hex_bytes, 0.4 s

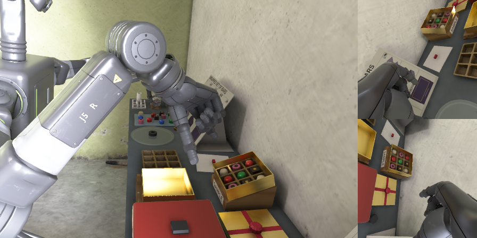R 67 216 450, 48 85 -22, 42 0 91, 72, tips 15 -12 123, 16 105 124, 6 44 75, -10 40 66, -21 39 60. L -58 342 1120, 21 97 6, -86 16 48, 45, tips 15 -6 125, 15 -88 126, 6 -44 74, -10 -40 66, -22 -39 60. Base. Camera 542, 3 35 94, 100 -8 0

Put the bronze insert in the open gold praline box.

7FC7FE8088018077FF404800800800800800800800800800800800800800800800B26583B898436B1D17894800800800800800800800800800800800800800800800800800800
